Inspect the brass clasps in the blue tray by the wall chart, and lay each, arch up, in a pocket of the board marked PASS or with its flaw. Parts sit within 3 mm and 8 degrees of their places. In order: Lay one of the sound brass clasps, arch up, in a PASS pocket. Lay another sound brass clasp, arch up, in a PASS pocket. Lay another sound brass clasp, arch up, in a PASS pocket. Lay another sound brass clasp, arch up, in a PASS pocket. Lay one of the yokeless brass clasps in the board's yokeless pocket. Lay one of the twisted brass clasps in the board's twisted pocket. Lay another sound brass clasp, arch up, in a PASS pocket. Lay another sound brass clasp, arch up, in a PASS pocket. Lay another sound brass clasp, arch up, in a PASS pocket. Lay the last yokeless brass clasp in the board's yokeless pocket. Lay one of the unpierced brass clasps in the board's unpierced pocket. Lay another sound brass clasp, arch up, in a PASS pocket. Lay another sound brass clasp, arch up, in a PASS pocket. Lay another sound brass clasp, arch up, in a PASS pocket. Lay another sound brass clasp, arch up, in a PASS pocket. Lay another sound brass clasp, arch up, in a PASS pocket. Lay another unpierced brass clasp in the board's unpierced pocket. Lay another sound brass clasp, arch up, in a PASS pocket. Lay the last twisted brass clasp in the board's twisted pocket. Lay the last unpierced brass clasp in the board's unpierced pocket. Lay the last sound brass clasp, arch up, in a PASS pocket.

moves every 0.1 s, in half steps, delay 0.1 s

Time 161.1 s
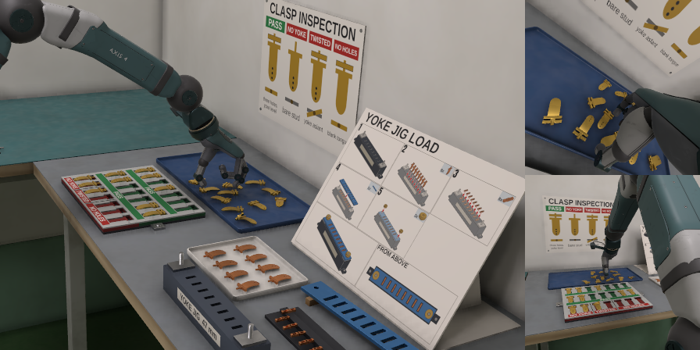C520 R488658657490599505596508527033t516513612i516580612m506544574e395563613

R512518509513510489500t499501496i500499496m500499500
R505508502t499501497i500498498m500499500
Rt500502497i500499500m500500497
Rt501500497i501500497m500501501
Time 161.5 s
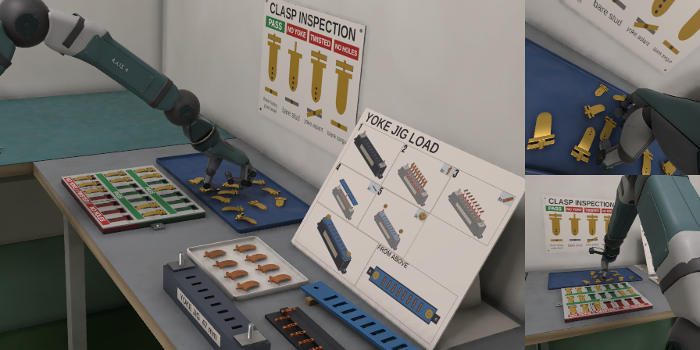C520 R491661659497599513598500522030t515516610i515579611m506543573e395564613

Rt500499501i500500499m500500501
Rt500501500i500498498m500500499
Rt500500498i500500498m500500501
Ri500501498
hold
Rt500499500
hold
